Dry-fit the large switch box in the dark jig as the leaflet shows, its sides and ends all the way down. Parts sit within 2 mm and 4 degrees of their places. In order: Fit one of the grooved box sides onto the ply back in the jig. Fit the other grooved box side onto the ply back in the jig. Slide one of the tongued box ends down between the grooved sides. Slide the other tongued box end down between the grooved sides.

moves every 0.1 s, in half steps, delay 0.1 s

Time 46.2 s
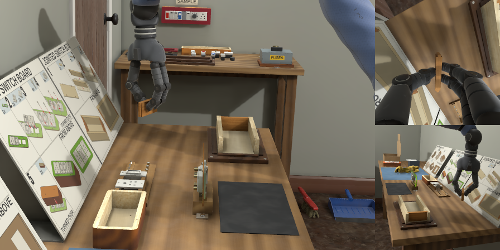C515 R476595672505600496585494448005t500487676i515514678m485515678e585497667

R613496449495568504500
R614498446496570506500
R615498444496572506500e616560581
R615498444498570505500e605564571
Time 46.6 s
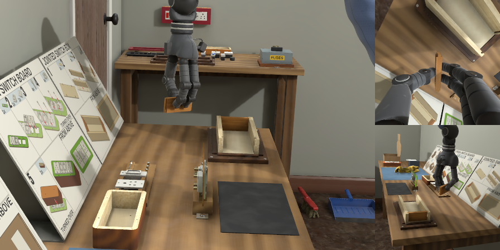C515 R498592662497600493552496415005t500487676i515514678m485515678e612503684

R612500443498566505500
R612500443500562504500
R609504444499544503500
R597512452497522499500
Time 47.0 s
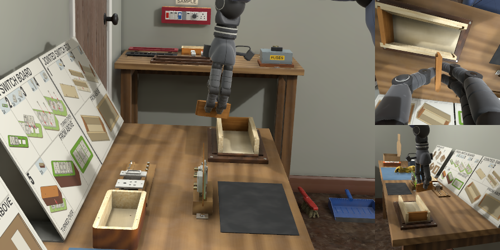C515 R522592650487599497506498400005t500487676i515514678m485515678e633514696

R566522466498508496500e542522516
R536528482e529500500
R515524489e517492494
R506514495499500498500e514494496
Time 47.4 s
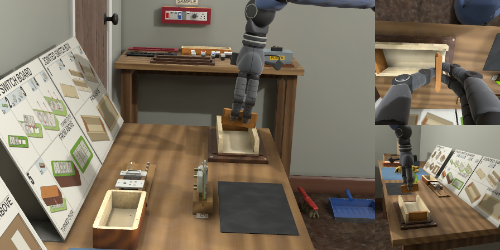C515 R537597643487599498496497400005t500487676i515514678m485515678e643517699

R501506497e512494497
R502502499e511492495
Re508498499
hold
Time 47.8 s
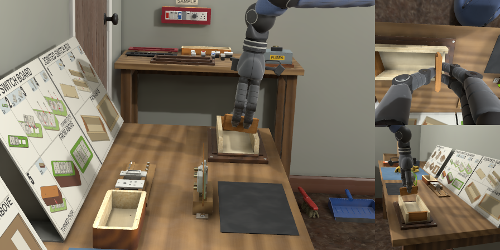C515 R537600643488599498496497400005t500487676i515514678m485515678e645514696

hold
hold
R500498496
R500498491498500501500e508498499
R500498489e513490494
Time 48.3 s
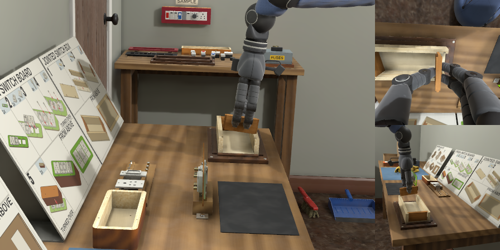C515 R537600643488599497496497400005t500487676i515514678m485515678e645514696

R501496488496500502500e512490492
R499498487e511492495
R500500489496498502500e510494493
R500500489e510494493
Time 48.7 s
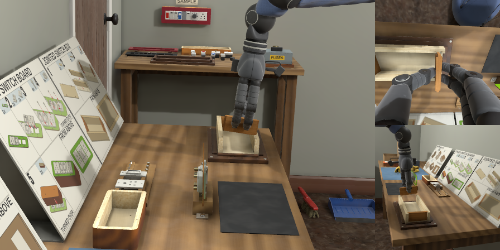C515 R537600641487599495496495400005t500487676i515514678m485515678e647510694

R500498489496500502500e510494493
R500500491e505498498
R502502495
R501506497
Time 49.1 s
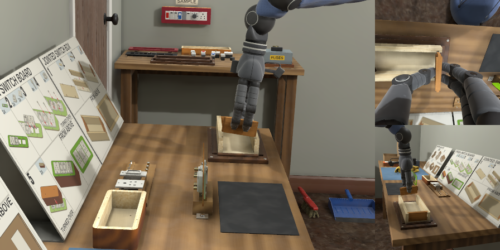C515 R536600639487599493496493400005t500487676i515514678m485515678e648507691

R501506497
R501506497
R503504497
R504502498501500497500
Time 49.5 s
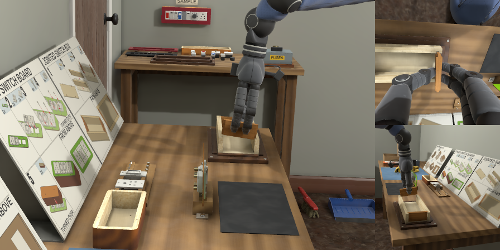C515 R536602639487599493496492400005t500487676i515514678m485515678e648508692

R501502497500500491500
R497504497500500489500
R495506498499500487500
R497506499500500489500
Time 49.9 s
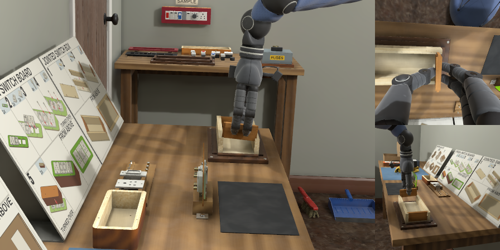C515 R536604639492599493496493400005t500487676i515514678m485515678e645506690

R498506496500500491500
R499508498
R499508498501500497500
R501508497
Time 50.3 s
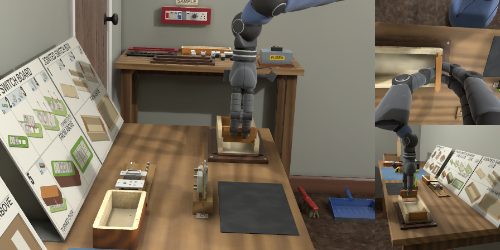C515 R536606639498600493496493400005t500487676i515514678m485515678e639502688

R501508497t500525487i500478490m500479490
R501510497
R501508497
R501508497
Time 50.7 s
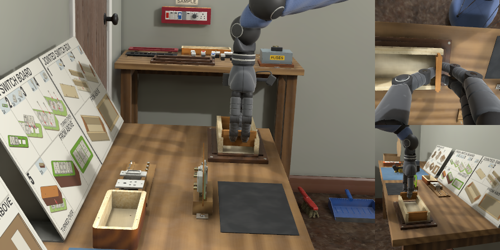C515 R536608639499600493496493400005t500487676i515514678m485515678e638503688

R502508499
R502510499
R501508497
R501508497
